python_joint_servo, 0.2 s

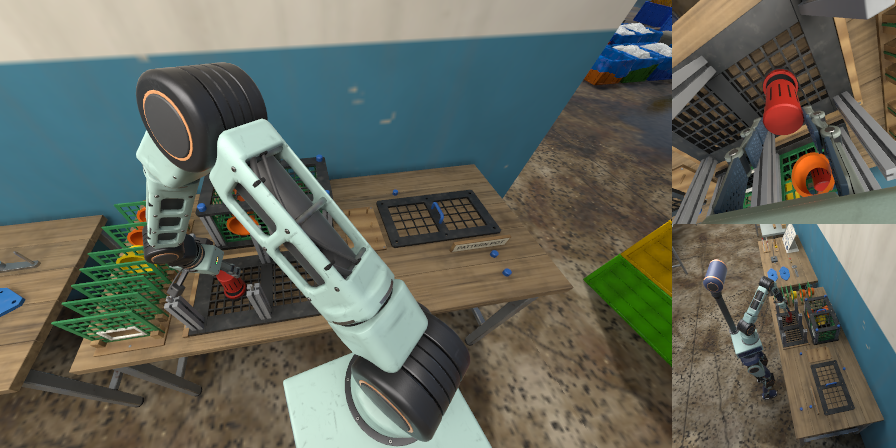R joints -28 47 17 105 -57 35 114, 470 284 135, 28 -13 -95, 43 90 0, 55. Torso joints 446. Base. Head -20 50. Camera -8 109 818, 60 -22 -77, -34 -94 0
arm.servo_j([-0.493, 0.821, 0.299, 1.831, -0.997, 0.612, 1.990])
arm.gripper.move(0.055)
torso.move(0.446)
base.move(0.000, 0.000, 0.000)
head.move(-0.349, 0.874)

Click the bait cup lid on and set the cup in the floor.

arm.servo_j([-0.500, 0.847, 0.290, 1.817, -0.997, 0.601, 2.001])
arm.gripper.move(0.042)
